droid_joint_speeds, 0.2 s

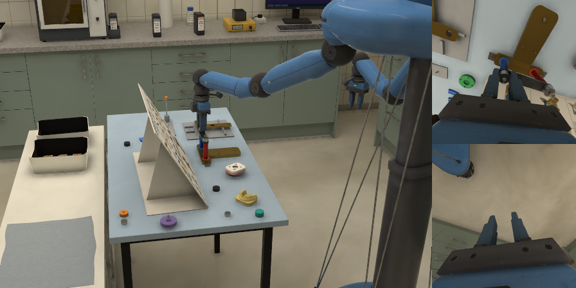R joints 10 30 76 0 -106 60, 600 -308 107, 0 0 -100, 94 34 0, 33. L joints 24 52 38 0 -89 62, 651 467 113, 0 1 -100, -100 8 0, 24. Torso joints 789. Base. Camera -1385 1328 1065, 82 -38 -42, -41 -91 0

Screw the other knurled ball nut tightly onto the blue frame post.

[0.00, 0.00, 0.00, 0.00, 0.00, 0.00, 0.65, 0.00, -0.01, 0.02, 0.01, 0.00, -2.08, 1.00, 0.000, 0.000, 0.000, 0.00]
